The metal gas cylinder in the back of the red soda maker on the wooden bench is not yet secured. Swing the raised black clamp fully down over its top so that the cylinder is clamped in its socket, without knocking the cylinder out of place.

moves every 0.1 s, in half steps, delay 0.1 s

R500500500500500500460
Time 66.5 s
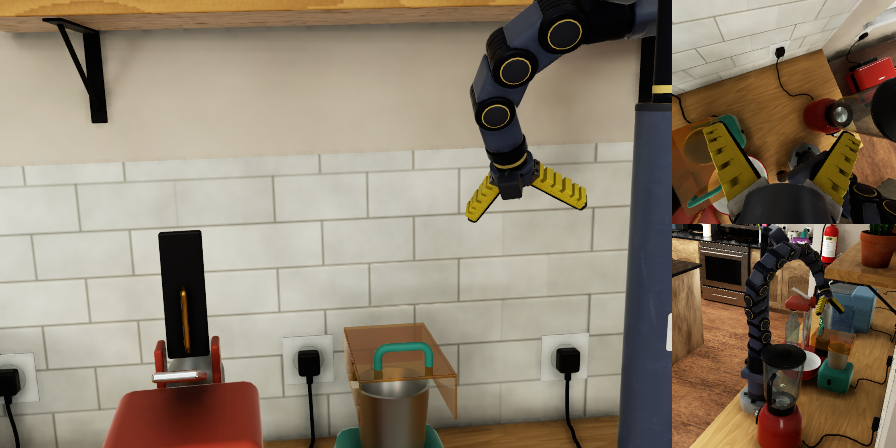C511 R559538456538578550590483459088e581481417

R493500498496498501460
R483500493493492504460e499496498
R467502481488486508460e493494492
R447502471480480510460e487494498
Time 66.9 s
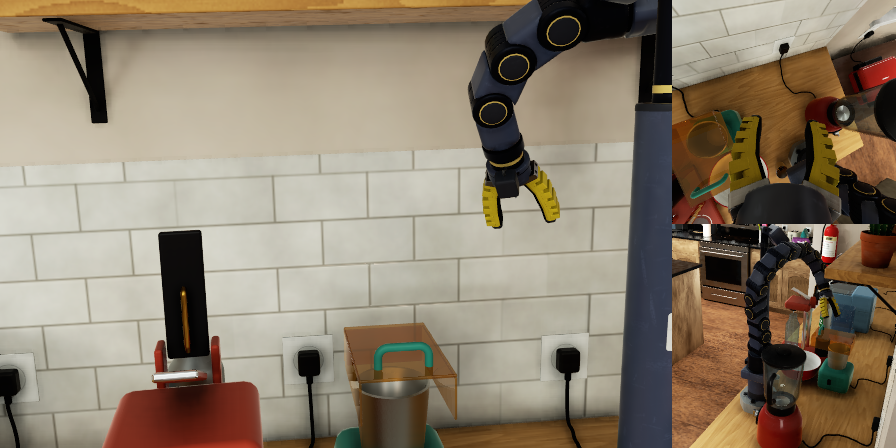C511 R556538454534581548591484463042e581481417

R430502463479474513469e483496507
R424500459479474513500
R423498455479474515500
R424498452481474514500
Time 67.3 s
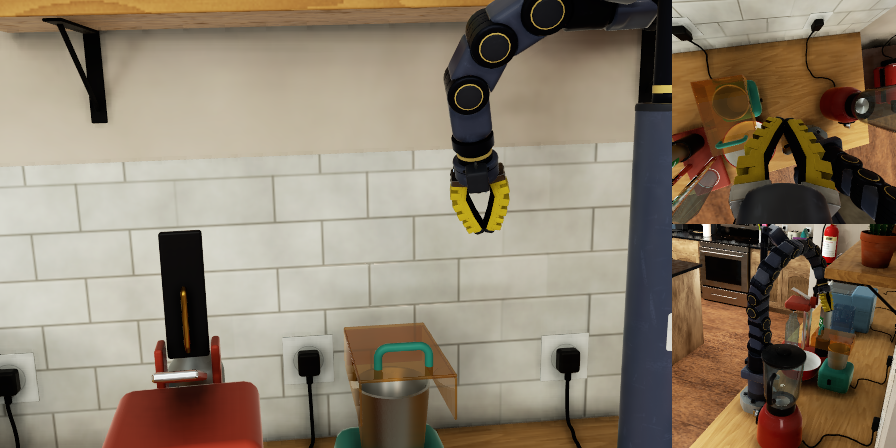C511 R539538445516591538598489485000e576480418

R424498451482472516500
R424496451482472516500
R426494450484474516500
R428496449484474517500
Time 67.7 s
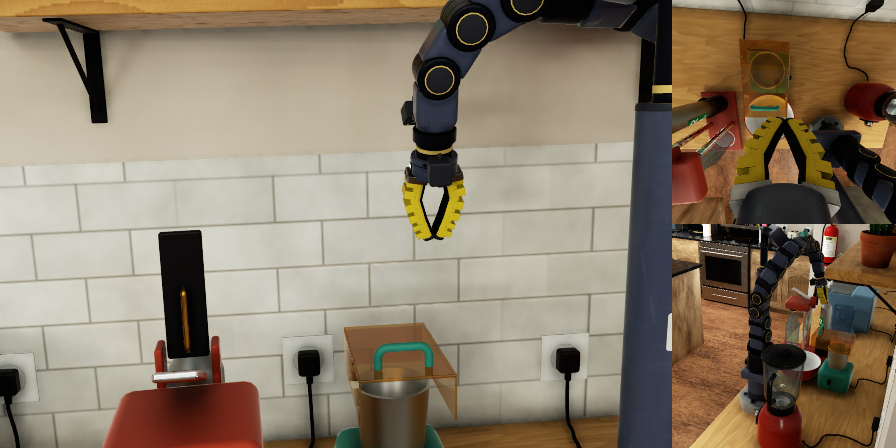C511 R523537434499596528600499506000e570480419

R427494447485472519500
R427492447487472519500
R428490443488472521500
R430492442488472521500
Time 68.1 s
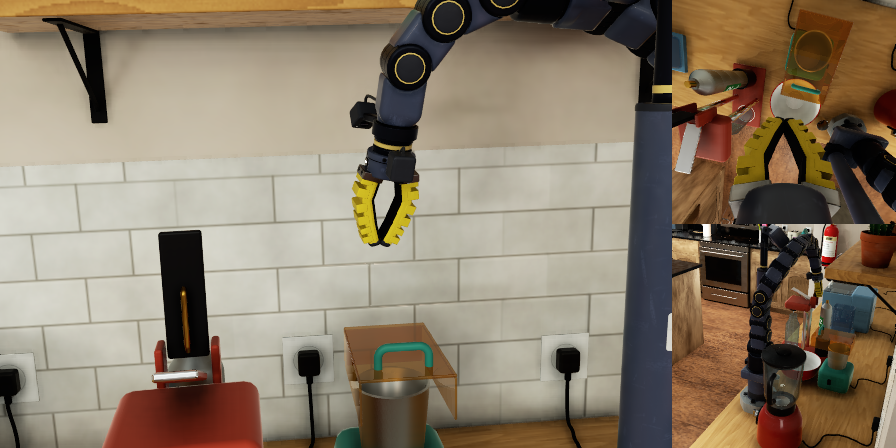C511 R507535422481597516595515526000e564481418

R434492443490472520500
R433490439490472522500
R435488439491474524500
R439488437493474523500
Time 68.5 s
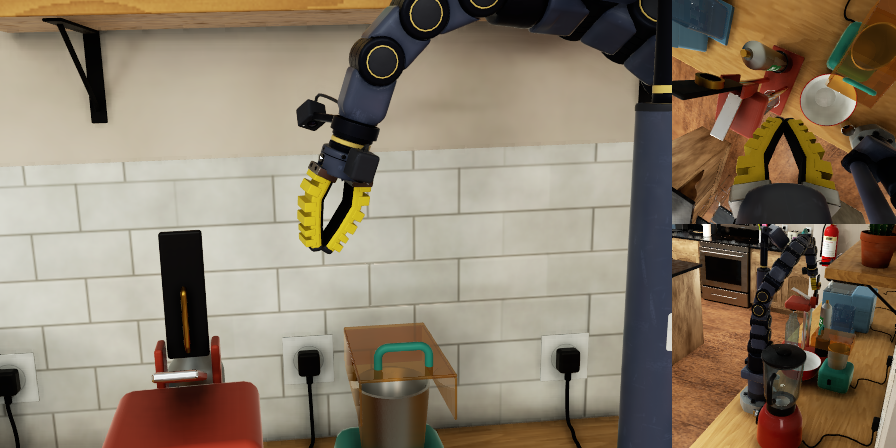C511 R493533409464593503585531543000e557482416

R445490440493474523500
R455492445493474525500
R466492452495478523500
R475492460497482518500
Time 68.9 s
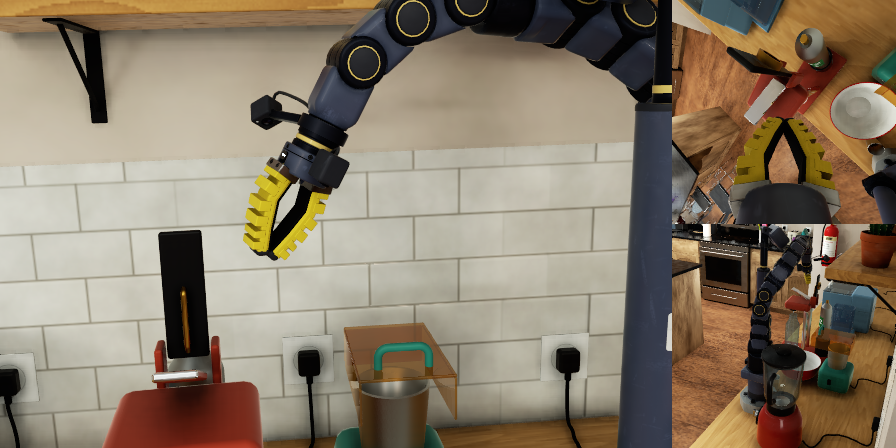C511 R483531397450586490569547556000e554484415

R484496469499490511500
R490498480
R495498491
Re496506508
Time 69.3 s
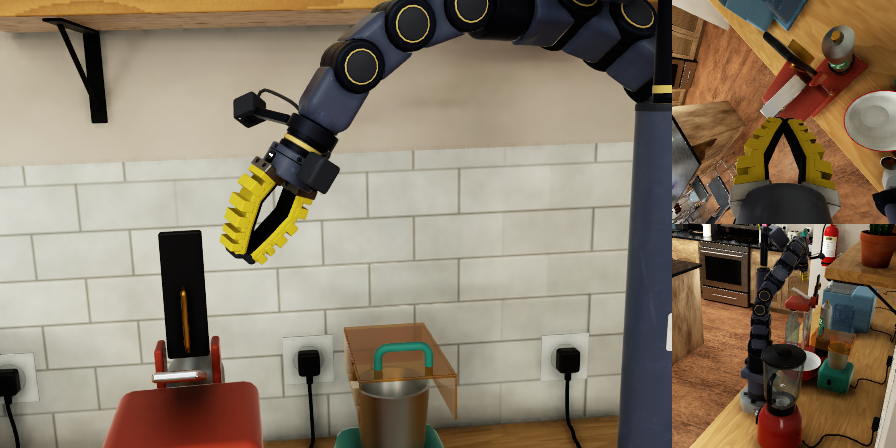C511 R480531392446583488564550559000e553484413

hold
hold
R496500499
R485502498499500503500
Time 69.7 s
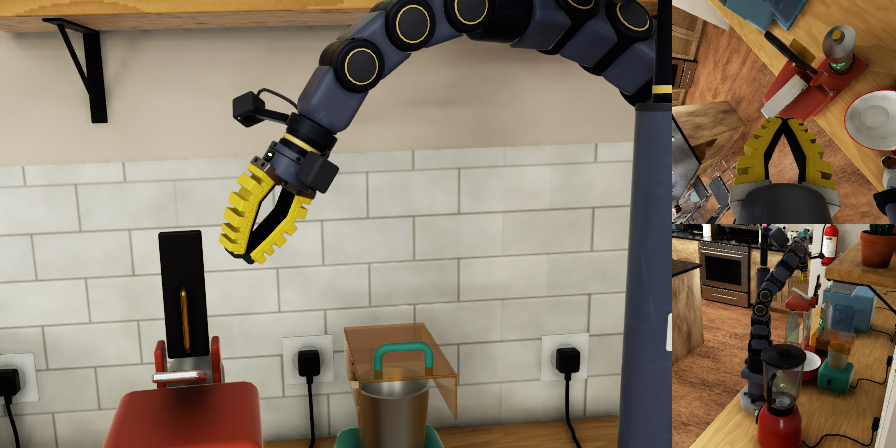C511 R480531392446583488564550558000e552485414

R472506498
R459510502499500504500
R450510507500500506500
R450506516498500507500
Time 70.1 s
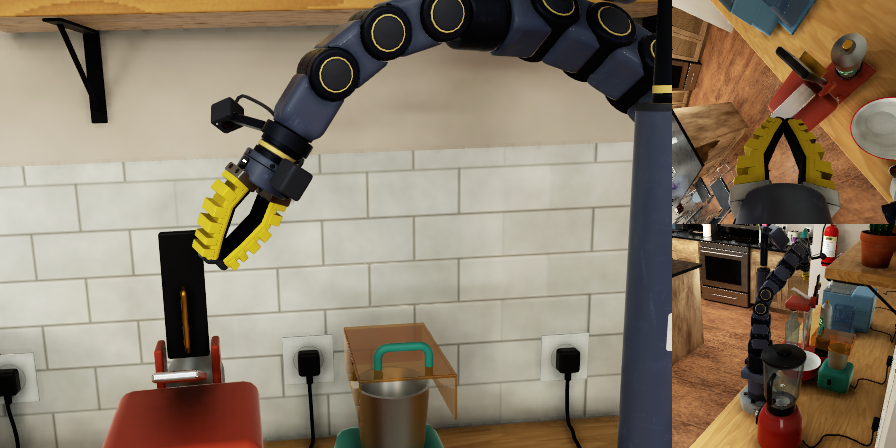C511 R472532393444582487562552558000e546487413

R455504524499500509500
R468504531499500509500
R480500536
R487498540499506504500
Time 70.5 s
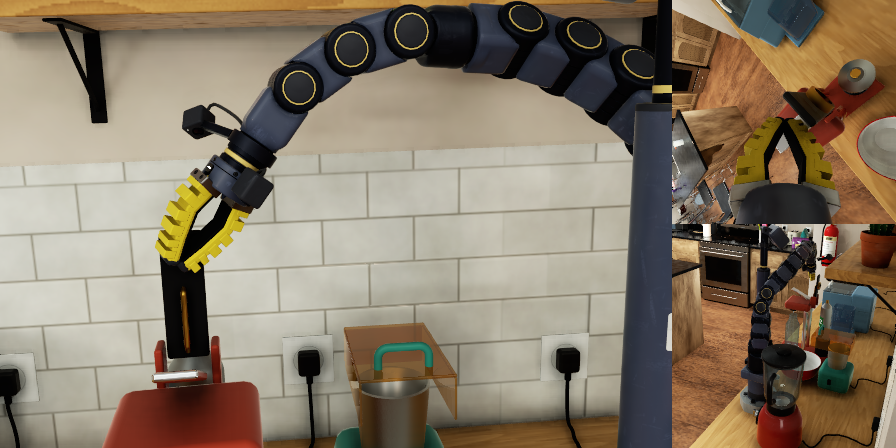C511 R464533399440579486559556558000e541490416

R488500543499510503500
R489506552501512502500
R490512554501514502500
R491520551500514500500
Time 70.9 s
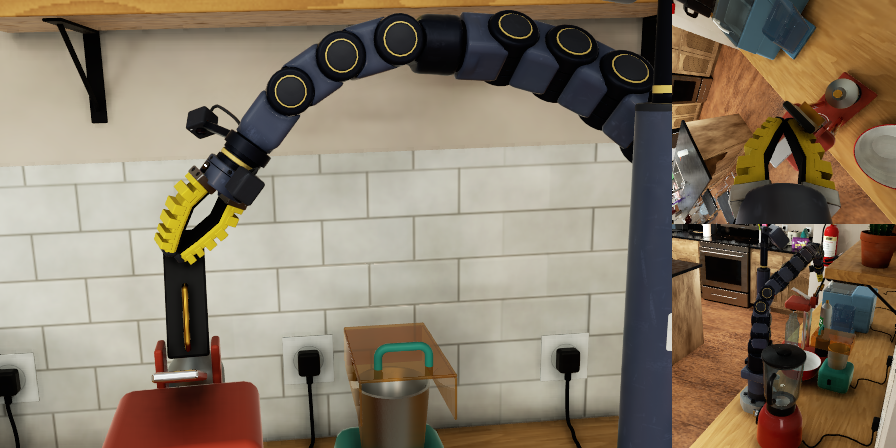C511 R462534409437577491563557552000e541492419

R491526551500514500500
R492532549500512500500
R493536544500512500500
R492540540500512500500
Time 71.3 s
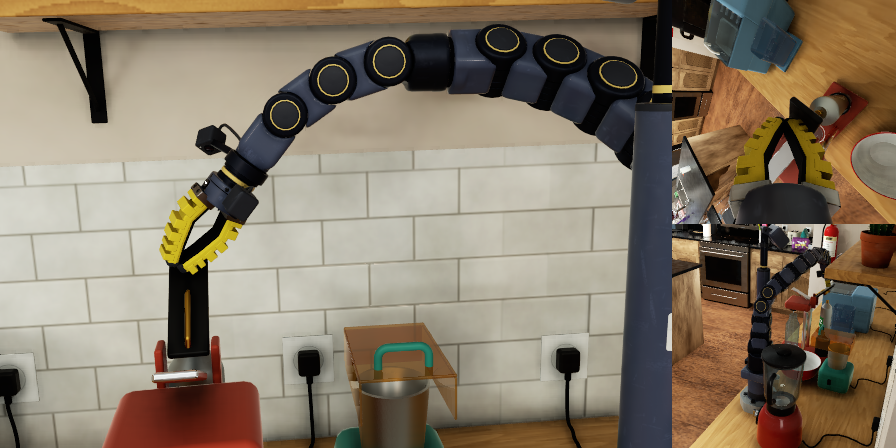C511 R460540419437578496568557546000e539495423

R492542536501510502500
R496540526500506500500
R498538521500506500500
R498532515
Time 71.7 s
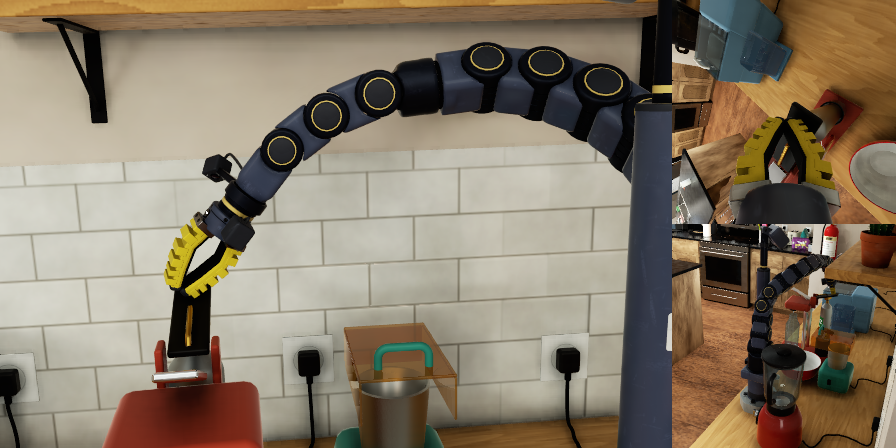C511 R458549425436577500570558542000e537499426

R499526511500502500500
R498516507500502500500
R499510503
hold
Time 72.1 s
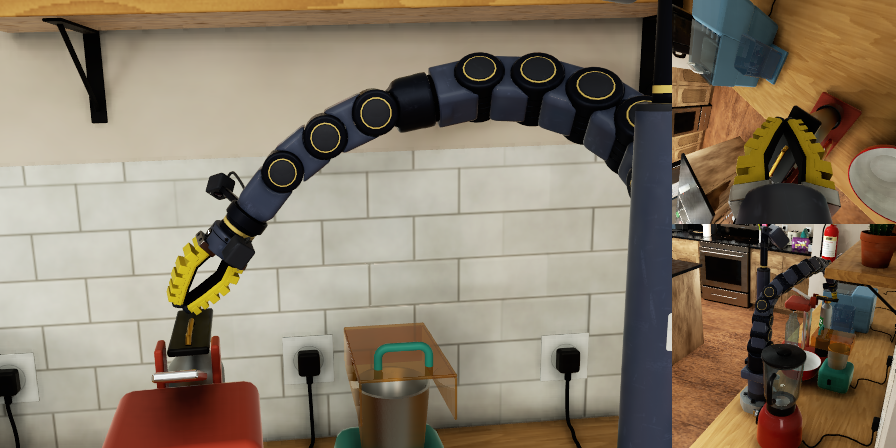C511 R458553427436577501571558541000e536501427

hold
R500502500
hold
R502498499500500500540
R515480500499502498540
R534456500499502498540
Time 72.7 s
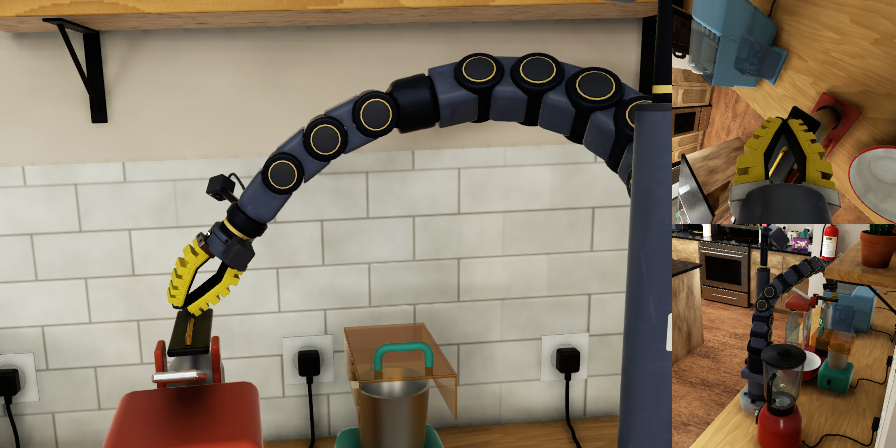C511 R459553427437577501571558541004e538499427

R554436498501502497540
R572426496501504496540
R579430496498504494535
R577438497
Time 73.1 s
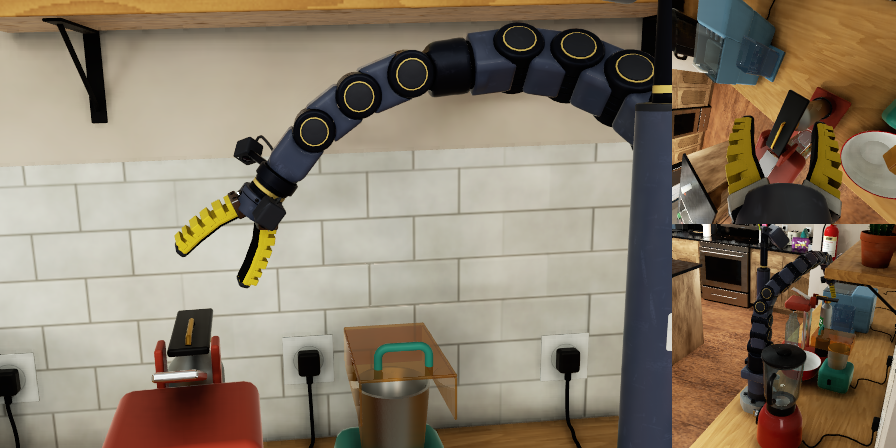C511 R472539427438579503573556539081e552490427

R560456498
R542472500
R518490498
R506496500
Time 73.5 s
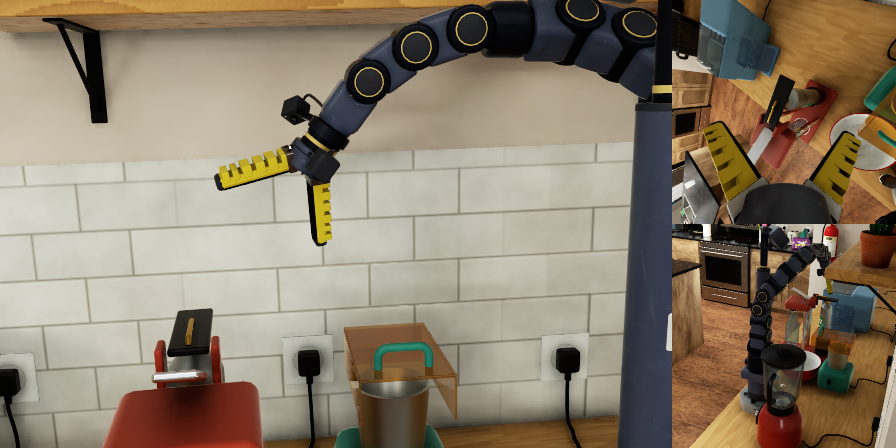C511 R483531426439579503574555538088e561486427

hold
hold
hold
hold
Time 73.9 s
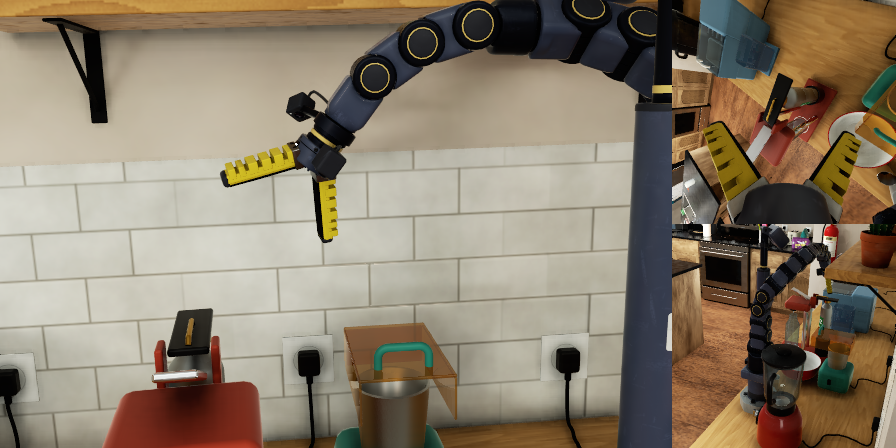C511 R483531427439579503574555538088e561486427

hold
hold
hold
hold
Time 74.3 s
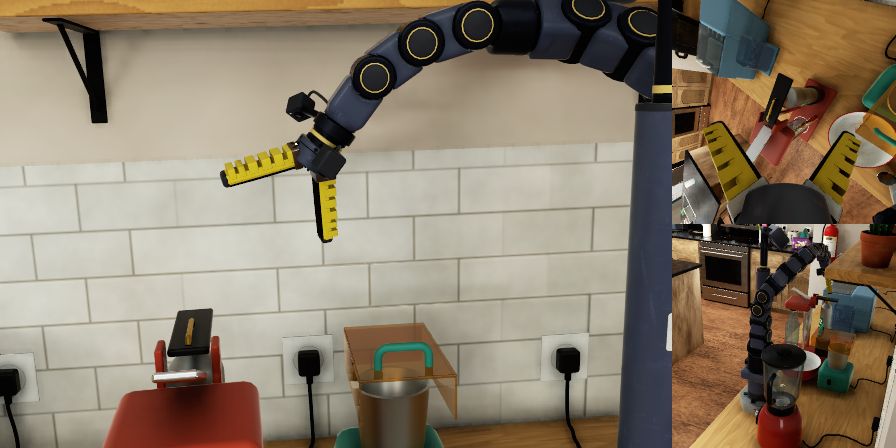C511 R483531426439579503574555538088e561486427

done
